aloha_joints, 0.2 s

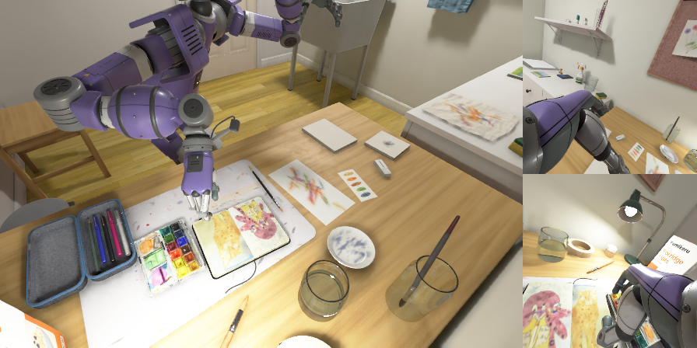R joints -43 71 68 127 36 -87 99, 357 -547 93, 17 -11 -98, 23 -96 15, 28, tips 16 17 107, 16 77 108, 7 43 75, -10 40 66. L joints 94 36 -23 133 59 -94 95, 470 55 357, 23 -76 -60, -97 -20 -11, 96, tips 15 12 123, 21 -106 124, 4 -106 125, -13 -107 122. Torso joints 403. Camera 568 -863 567, -21 68 -70, 95 30 1
[1.636, 0.635, -0.402, 2.330, 1.035, -1.633, 1.666, 1.00, 0.015, 0.012, 0.123, 0.021, -0.106, 0.124, 0.004, -0.106, 0.125, -0.013, -0.107, 0.122, -0.758, 1.246, 1.183, 2.215, 0.631, -1.526, 1.735, 0.29, 0.016, 0.017, 0.107, 0.016, 0.077, 0.108, 0.007, 0.043, 0.075, -0.010, 0.040, 0.066, 0.403]

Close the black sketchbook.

[1.645, 0.633, -0.401, 2.327, 1.039, -1.637, 1.668, 1.00, 0.015, 0.012, 0.123, 0.021, -0.106, 0.124, 0.004, -0.106, 0.125, -0.013, -0.107, 0.122, -0.811, 1.275, 1.213, 2.217, 0.655, -1.366, 1.524, 0.29, 0.016, 0.017, 0.107, 0.016, 0.077, 0.108, 0.007, 0.043, 0.075, -0.010, 0.040, 0.066, 0.401]
